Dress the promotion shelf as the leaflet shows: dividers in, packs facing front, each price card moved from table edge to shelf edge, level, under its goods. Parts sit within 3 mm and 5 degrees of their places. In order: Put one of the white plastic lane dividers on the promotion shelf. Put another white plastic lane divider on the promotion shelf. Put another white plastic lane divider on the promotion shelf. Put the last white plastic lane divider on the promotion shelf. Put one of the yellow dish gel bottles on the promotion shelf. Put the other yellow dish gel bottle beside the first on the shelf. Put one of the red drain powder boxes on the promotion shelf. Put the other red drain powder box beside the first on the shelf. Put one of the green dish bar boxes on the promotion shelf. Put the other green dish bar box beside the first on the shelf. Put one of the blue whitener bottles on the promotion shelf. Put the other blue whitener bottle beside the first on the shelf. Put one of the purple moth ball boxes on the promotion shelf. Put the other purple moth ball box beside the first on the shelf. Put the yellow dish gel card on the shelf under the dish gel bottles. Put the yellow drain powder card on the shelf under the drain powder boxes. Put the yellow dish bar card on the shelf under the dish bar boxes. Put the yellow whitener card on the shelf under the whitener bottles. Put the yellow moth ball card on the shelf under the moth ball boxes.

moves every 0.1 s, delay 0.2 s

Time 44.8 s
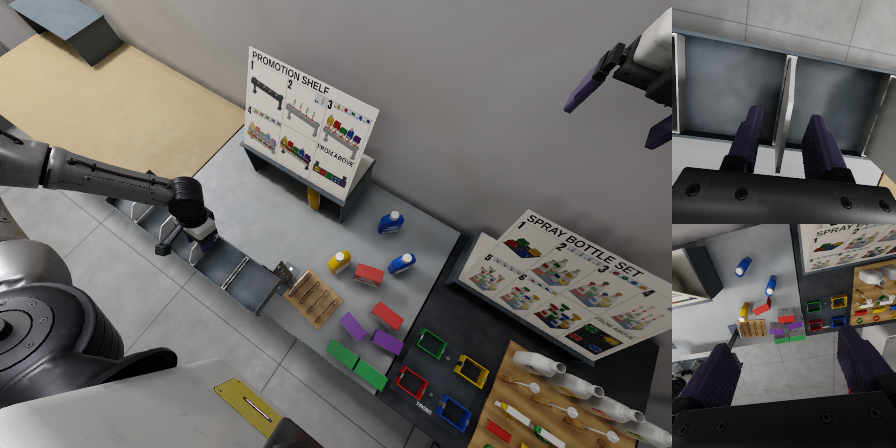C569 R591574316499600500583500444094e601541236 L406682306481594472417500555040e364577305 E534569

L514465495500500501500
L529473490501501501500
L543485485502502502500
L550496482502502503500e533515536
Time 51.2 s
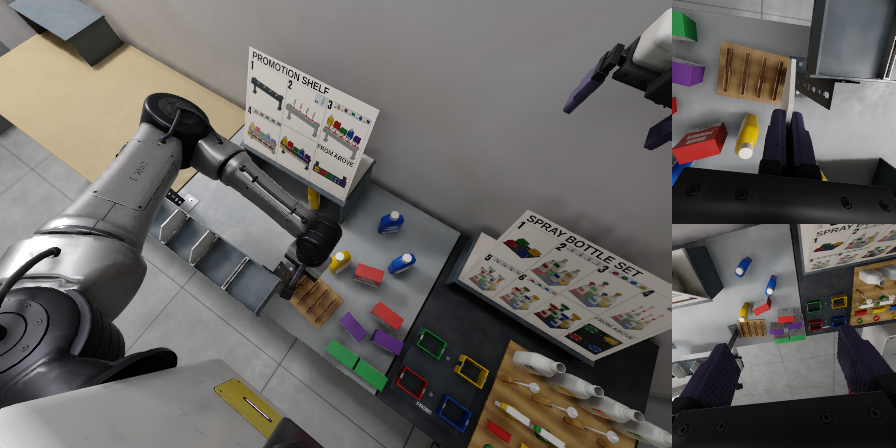C569 R591574316499600500583500444094e601541236 L477675285469593482423487563003e426598333 E534569

L479489539498498498500
L474501542498498498500
L469509539498498498500
L463513529498498498500e460489488
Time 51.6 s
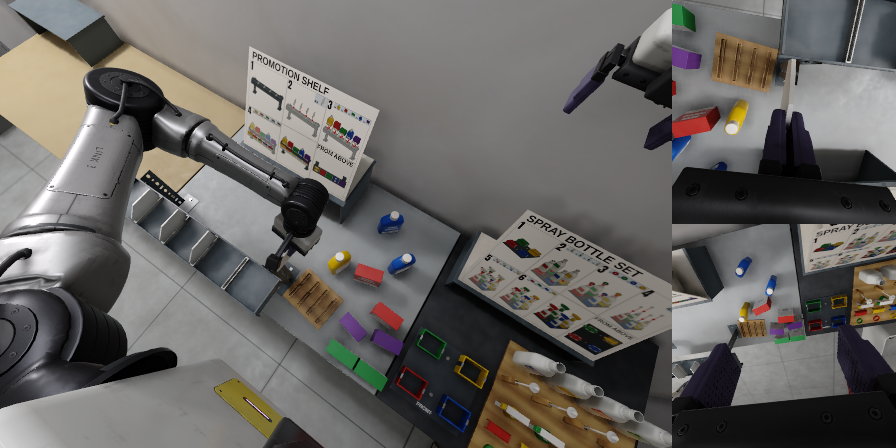C569 R591574316499600500583500444094e601541236 L471660298473594478421491560003e412588333 E534569

L457514514498498498500
L455514495499498498500
L457514478499498498500
L460512468499498498500
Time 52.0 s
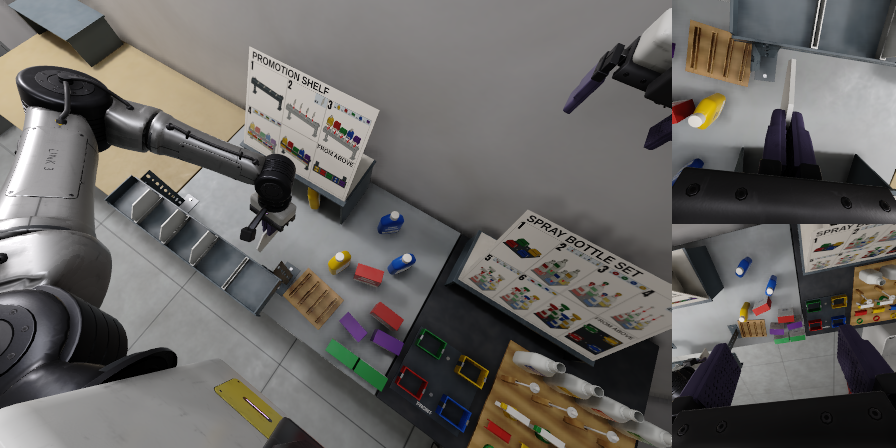C569 R591574316499600500583500444094e602541236 L456665310477594474419496558003e395584328 E534569

L464512465498498498500
L467515466
L472518471
L483518482
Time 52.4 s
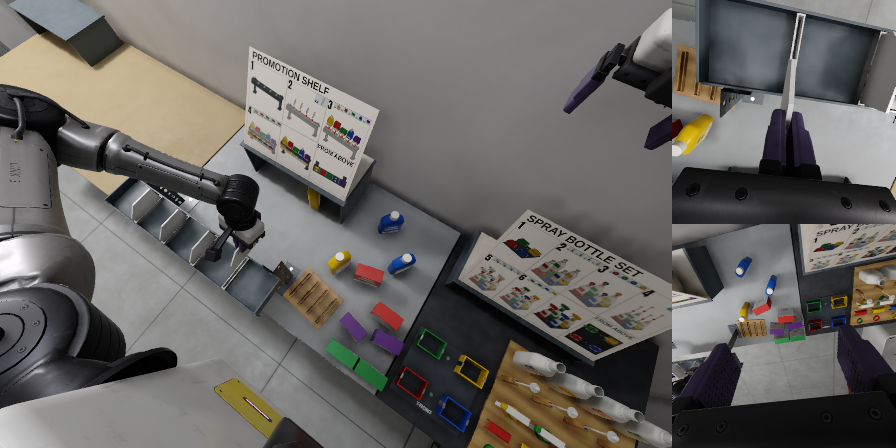C569 R591574316499600500583500444094e601541236 L439671299480594472417499556003e379583318 E534569

L492514491
L498507498
L499502500
hold
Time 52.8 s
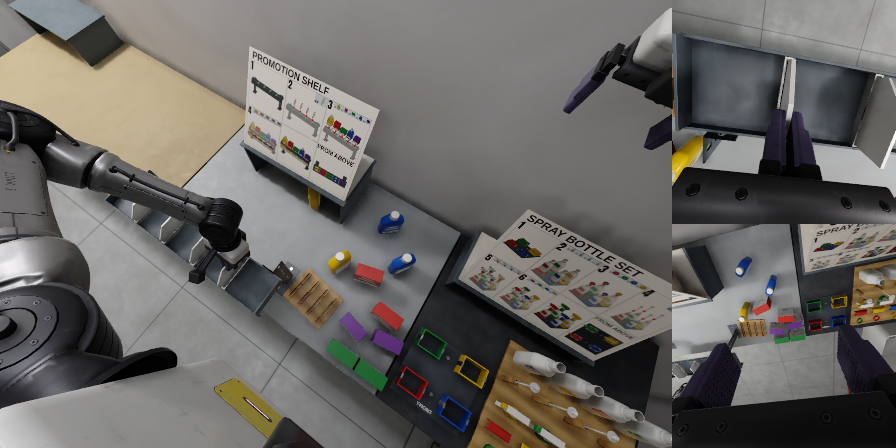C569 R591574316499600500583500444094e602541236 L431677290481594471417500556003e376585315 E534569

hold
hold
L501502500502499499500
L501504500502499498500
L500505500501500499500
